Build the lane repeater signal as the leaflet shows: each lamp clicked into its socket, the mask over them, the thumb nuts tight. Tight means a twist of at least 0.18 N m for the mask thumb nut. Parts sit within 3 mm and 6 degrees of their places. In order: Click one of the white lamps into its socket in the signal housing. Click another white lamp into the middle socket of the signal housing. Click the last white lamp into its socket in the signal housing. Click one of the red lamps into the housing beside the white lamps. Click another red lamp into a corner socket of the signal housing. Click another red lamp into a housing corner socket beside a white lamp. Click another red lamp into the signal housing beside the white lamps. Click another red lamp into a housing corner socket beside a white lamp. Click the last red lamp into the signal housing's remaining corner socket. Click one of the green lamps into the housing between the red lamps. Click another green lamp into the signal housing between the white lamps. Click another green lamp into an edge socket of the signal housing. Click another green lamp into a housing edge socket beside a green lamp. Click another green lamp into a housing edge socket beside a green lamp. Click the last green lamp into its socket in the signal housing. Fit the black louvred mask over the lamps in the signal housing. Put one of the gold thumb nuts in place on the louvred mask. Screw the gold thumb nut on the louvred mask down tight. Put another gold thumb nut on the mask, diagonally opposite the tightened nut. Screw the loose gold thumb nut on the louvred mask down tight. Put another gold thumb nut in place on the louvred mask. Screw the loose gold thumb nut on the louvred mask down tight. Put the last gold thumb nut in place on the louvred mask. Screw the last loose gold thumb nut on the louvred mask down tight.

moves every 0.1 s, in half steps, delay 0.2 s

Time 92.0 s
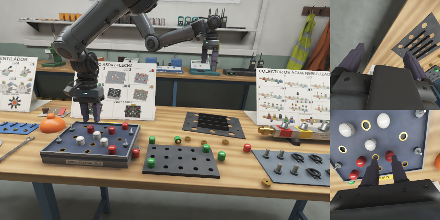C522 R435575404500600500401500514031e485471359 L563533515500600500530500405094e484508545

R530496485500536500500
R529496483500536500500
R531498481500536500500
R534498481500536500500
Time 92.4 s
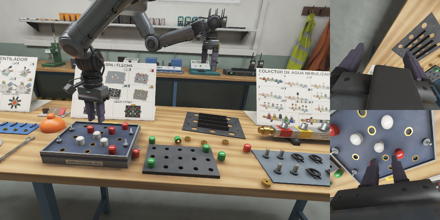C522 R440574401500600500407500537041e489464357 L563533515500600500530500405094e484508545

R539500480500536500500
R539500480500536500500
R539500477500536500500
R539500477500536500500
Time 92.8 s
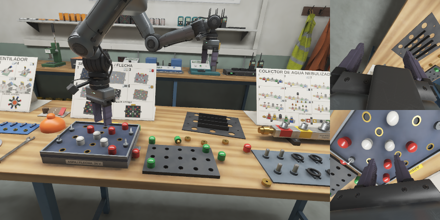C522 R448574397500600500421500561041e493457356 L563533515500600500530500405094e484508545

R538500479500536500500
R538500479500536500500
R538500479500536500500
R539500480502534501500
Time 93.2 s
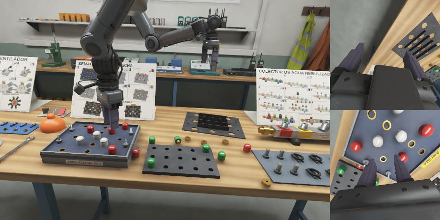C522 R456574392500600500441500580041e497450355 L563533515500600500530500405094e484508545

R538500479502534501500
R536500480500536500500
R531502481500536500500
R529504483500536500500
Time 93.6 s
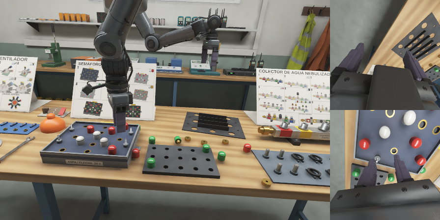C522 R465574387500600500464500593041e500443355 L563533515500600500530500405094e484508545

R528504484500536500500
R527506486500536500500
R526510487500530500500
R528516484500520500500
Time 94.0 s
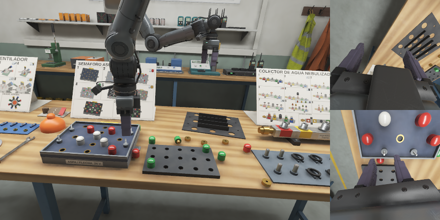C522 R471574383500600500492500600041e501440355 L563533515500600500530500405094e484508545

R525526484500510500500
R518540491500504500500
R508538496
hold
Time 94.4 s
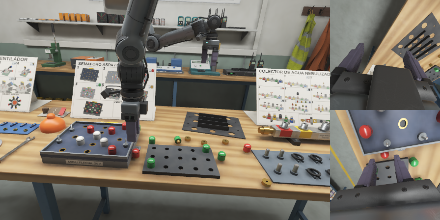C522 R477579380500600500505500600041e501443355 L563533515500600500530500405094e484508545

R501502498
hold
hold
hold
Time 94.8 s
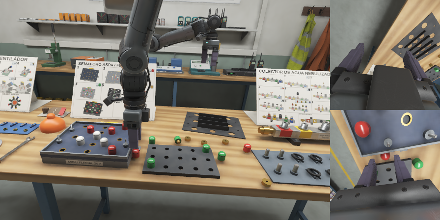C522 R478583380500600500505500600041e501445355 L563533515500600500530500405094e484508545

R500510500
R500522500
R499536502
R499544502
R500540500
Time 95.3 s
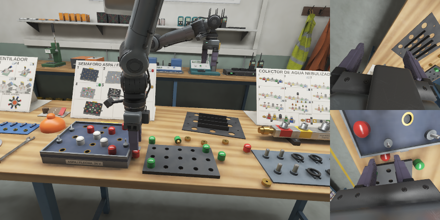C522 R478586380500600500505500600041e500449356 L563533515500600500530500405094e484508545

R500528500
R500514500
hold
hold
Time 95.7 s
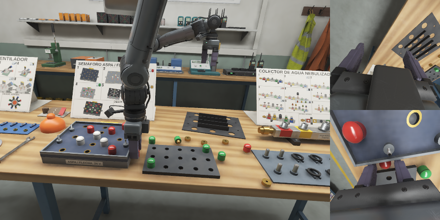C522 R477594380500600500505500600041e499455357 L563533515500600500530500405094e484508545

R500500497500500500460
hold
R500500500
hold
hold
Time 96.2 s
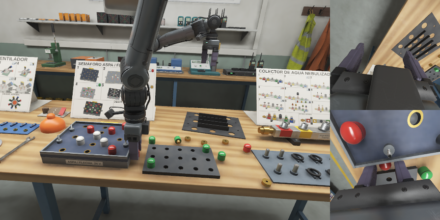C522 R477594380500600500505500600027e499455357 L563533515500600500530500405094e484508545

hold
hold
hold
R501476498
R501448498
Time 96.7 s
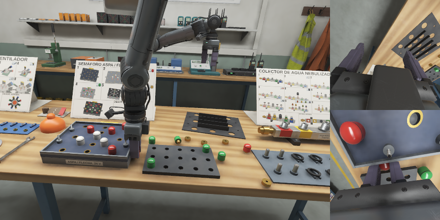C522 R477594380500600500505500600024e499455357 L563533515500600500530500405094e484508545

R494426498
R484420500500498500500
R473440499500494500500
R464468497500488500500
